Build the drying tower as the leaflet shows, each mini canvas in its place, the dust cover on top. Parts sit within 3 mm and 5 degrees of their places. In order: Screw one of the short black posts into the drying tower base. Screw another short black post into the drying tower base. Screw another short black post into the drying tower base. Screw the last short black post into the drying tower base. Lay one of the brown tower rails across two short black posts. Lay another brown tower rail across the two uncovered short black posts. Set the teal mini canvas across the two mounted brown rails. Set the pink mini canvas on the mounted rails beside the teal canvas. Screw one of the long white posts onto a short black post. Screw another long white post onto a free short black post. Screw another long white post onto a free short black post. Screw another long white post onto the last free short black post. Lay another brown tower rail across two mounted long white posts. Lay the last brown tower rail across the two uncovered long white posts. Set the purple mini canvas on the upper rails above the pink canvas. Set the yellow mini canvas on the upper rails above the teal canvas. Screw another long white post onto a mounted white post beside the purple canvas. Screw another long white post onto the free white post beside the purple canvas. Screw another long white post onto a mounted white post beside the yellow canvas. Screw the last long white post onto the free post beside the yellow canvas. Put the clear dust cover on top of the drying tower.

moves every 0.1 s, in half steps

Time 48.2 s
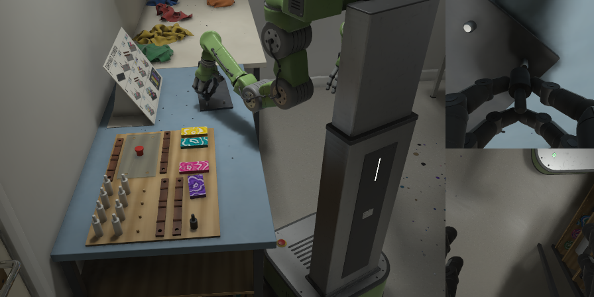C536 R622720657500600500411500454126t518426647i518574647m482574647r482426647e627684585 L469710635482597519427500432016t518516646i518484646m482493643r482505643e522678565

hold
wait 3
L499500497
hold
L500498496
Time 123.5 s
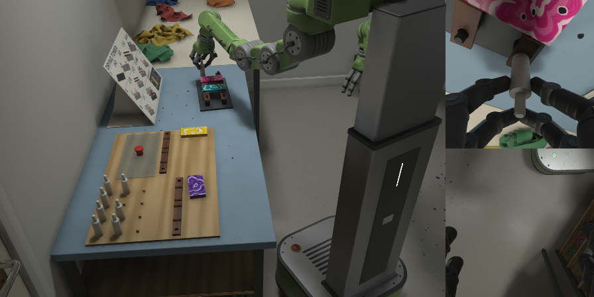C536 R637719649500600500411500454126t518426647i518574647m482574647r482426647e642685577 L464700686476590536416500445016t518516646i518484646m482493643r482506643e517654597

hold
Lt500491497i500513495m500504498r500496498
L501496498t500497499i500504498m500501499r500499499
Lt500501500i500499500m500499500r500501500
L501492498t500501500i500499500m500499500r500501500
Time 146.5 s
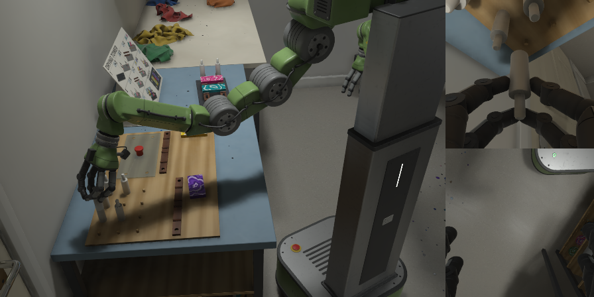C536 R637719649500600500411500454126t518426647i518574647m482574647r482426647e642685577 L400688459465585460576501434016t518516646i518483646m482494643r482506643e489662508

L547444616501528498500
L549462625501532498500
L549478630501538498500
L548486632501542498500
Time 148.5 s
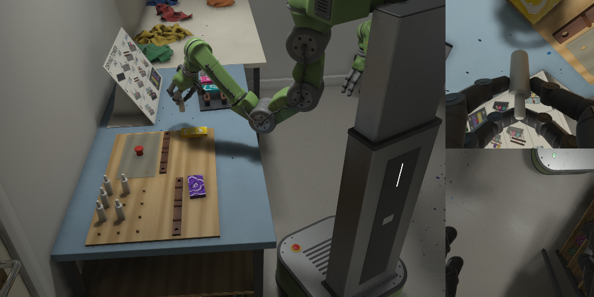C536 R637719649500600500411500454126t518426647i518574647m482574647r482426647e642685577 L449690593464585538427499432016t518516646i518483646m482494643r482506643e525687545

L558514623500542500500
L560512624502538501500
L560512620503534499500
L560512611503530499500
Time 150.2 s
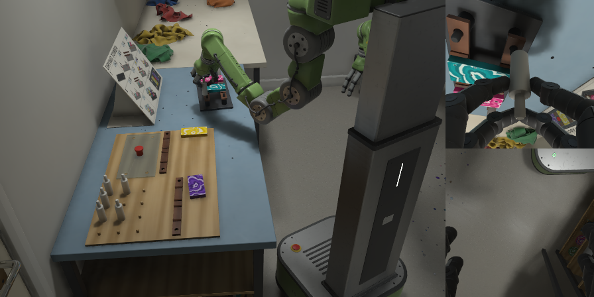C536 R637719649500600500411500454126t518426647i518574647m482574647r482426647e642685577 L469694631478585548408499460016t518516646i518483646m482494643r482506643e528686558

L511502505501498503500t500488495i500516495
L507504503
L505506503
L504508502499500502500
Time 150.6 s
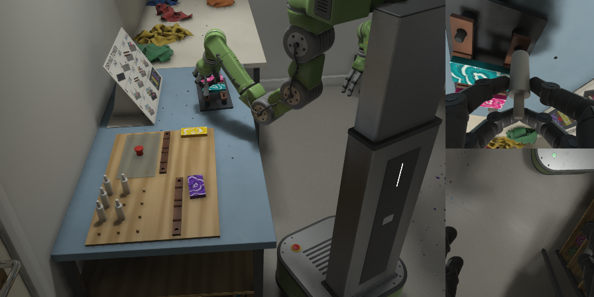C536 R637719649500600500411500454126t518426647i518574647m482574647r482426647e642685577 L470696632477584548409498460016t518515646i518483647m482494643r482506643e529687558

L503510499
L501512498
L501512498
L501512498
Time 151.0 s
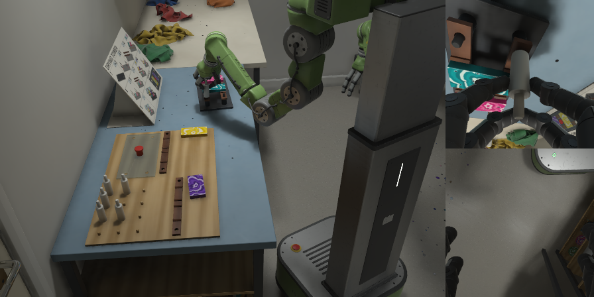C536 R637719649500600500411500454126t518426647i518574647m482574647r482426647e642685577 L470698633476585548409498460016t518515646i518483647m482494643r482506643e530688557

L502510496
hold
L501500498
hold
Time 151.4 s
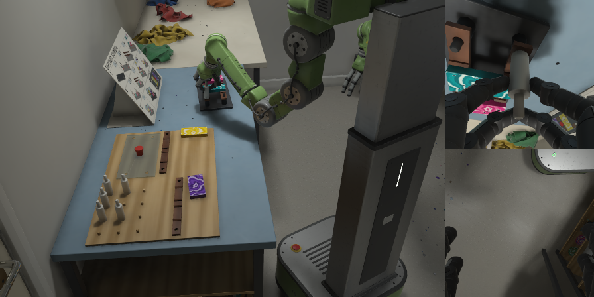C536 R637719649500600500411500454126t518426647i518574647m482574647r482426647e642685577 L470699632476585548409497460016t518515646i518483647m482494643r482506643e531688557

hold
Lt500494498i500508498m500503499r500497499
L501498498t500499500i500501500m500501500r500499500
Lt500501500i500499500m500499500r500501500
L501494498t500502500i500499500m500498500r500502500
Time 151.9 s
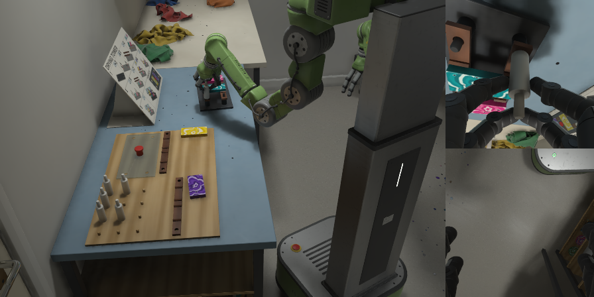C536 R637719649500600500411500454126t518426647i518574647m482574647r482426647e642685577 L470699632477585548409498460020t518517647i518481647m482493643r482507643e531688557

L501478498i500498500m500498500r500502500
L499460497t500502500i500497500m500497500r500503500
L494448488500498500500t500508500i500492500m500487502r500512502
L487448472500496500500i500493499m500485502r500515502
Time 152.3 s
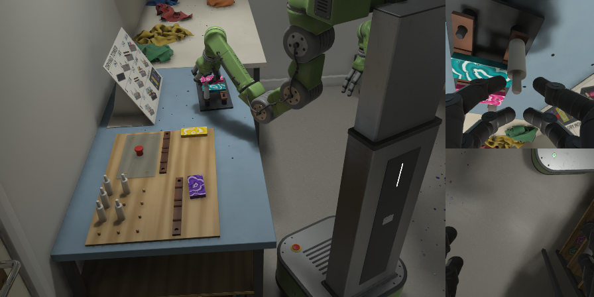C536 R637720649500600500411500454126t518426647i518574647m482574647r482426647e642685577 L469691631476585548409498459031t518523647i518476647m482485645r482515644e529686558

L471460440498492499500m500487502r500513502
L457478410496488498500m500492502r500508502
L447494388497482496500
L443502377495478496500r500502501
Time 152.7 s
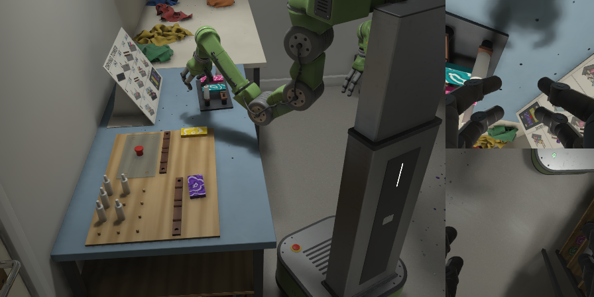C536 R637719649500600500411500454126t518426647i518574647m482574647r482426647e642685577 L462687615473585545412498452037t518526647i518473646m482475647r482525647e526685554

L445506374495476497500m500499500
L448506373493474497500r500501500
L452506373494472495500m500499500
L452506373494470495500
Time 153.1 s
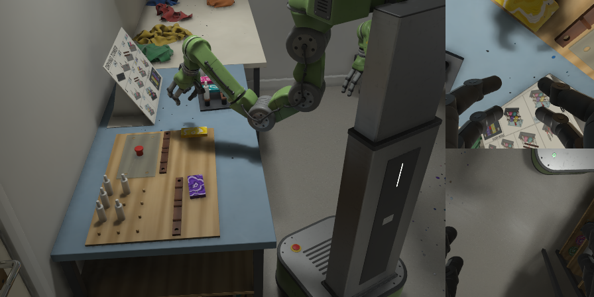C536 R637719649500600500411500454126t518426647i518574647m482574647r482426647e642685577 L449689586468588535424499435037t518526647i518473646m482474647r482526647e524684545

L453506371494468495500
L456506370492466494500
L459506369493466492500
L460506370495466493500
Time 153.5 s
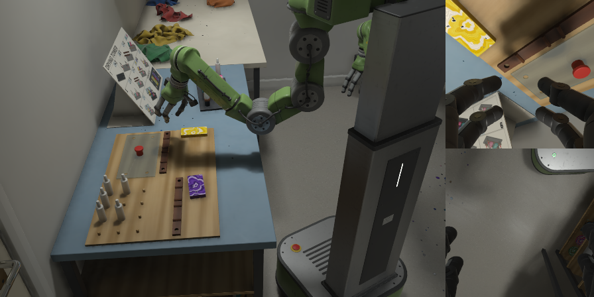C536 R637719649500600500411500454126t518426647i518574647m482574647r482426647e642685577 L440691559466591524441500419037t518526647i518473646m482474647r482526647e521683538

L460506370495466493500
L461506368495464493500
L461506368495466493500
L463506369496466494500
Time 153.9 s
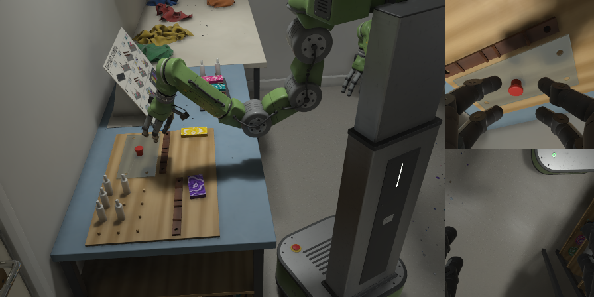C536 R637719649500600500411500454126t518426647i518574647m482574647r482426647e642685577 L431692532467593514462500407037t518526647i518473646m482474647r482526647e515680530

L463504369496466494500
L463504369496468494500
L463504369496470494500
L463504369498472495500
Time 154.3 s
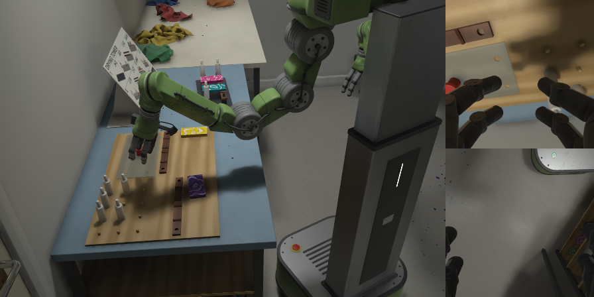C536 R637719649500600500411500454126t518426647i518574647m482574647r482426647e642685577 L423694505470595505484500401037t518526647i518473646m482474647r482526647e507675521

L461504368498472495500
L460504370498474495500
L460504375499478497500
L462504384499482497500
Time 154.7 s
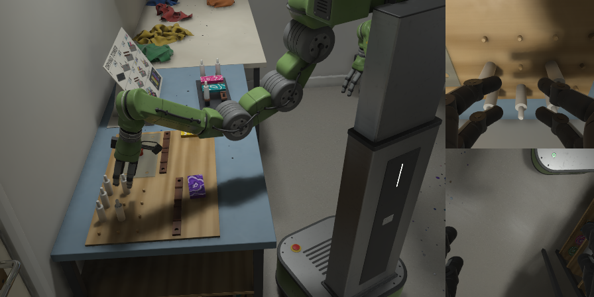C536 R637719649500600500411500454126t518426647i518574647m482574647r482426647e642685577 L415695478473596501500501400037t518526647i518473646m482474647r482526647e497667508

L471502408498488499500
L479498437497492501500
L490498471
L497498492499498502500
